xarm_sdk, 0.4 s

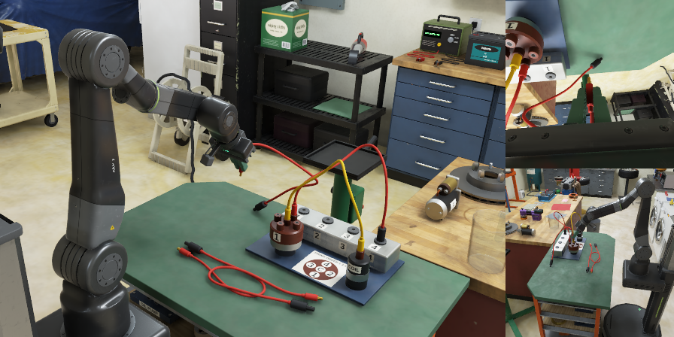R 563 -1 250, 55 12 -83, -10 99 8, 9. Base. Camera -503 -879 904, 71 56 -43, 63 -78 2
arm.set_servo_cartesian([562.8, -1.3, 250.3, 174.8, 33.9, -176.9])
arm.set_gripper_position(70)
base.move(0.0, 0.0, 0.0)

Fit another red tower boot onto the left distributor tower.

arm.set_servo_cartesian([589.0, -87.4, 206.8, 178.7, 39.3, -167.0])
arm.set_gripper_position(0)
